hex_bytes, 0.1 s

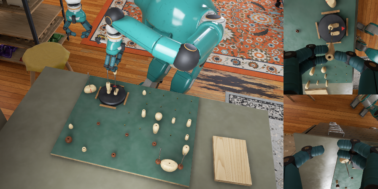R -262 797 1064, 0 100 0, 100 0 -5, 24, tips 0 -21 130, 12 20 130, -12 20 131. L -74 785 843, -2 100 -5, 39 6 92, 10, tips 0 15 129, 12 -12 131, -12 -13 131. Base. Camera 990, 4 75 66, 100 -5 0

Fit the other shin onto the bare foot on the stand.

800800800800800800CF380080080080080080080080080080080A8A2800800800FFF800800800800800800800800800800800800
